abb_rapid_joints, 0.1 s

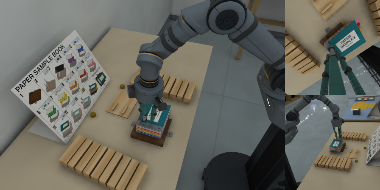R joints -49 47 44 95 -13 45 1, 578 131 106, 4 -1 -100, -17 -98 0, 33. Torso joints 846. Base. Camera 514 709 832, 9 -69 -72, -99 -13 0
MoveAbsJ [-49.3,47.1,44.2,94.9,-12.8,44.9,1.4], vmax, fine, tool0;
g_MoveTo 33.3;
Set_torso [845.5];
Set_base [0.0,0.0,0.0];

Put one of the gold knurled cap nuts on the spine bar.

MoveAbsJ [-45.0,43.3,47.0,89.7,-12.6,42.7,-9.1], vmax, fine, tool0;
g_MoveTo 28.3;
Set_base [-0.1,0.0,0.0];
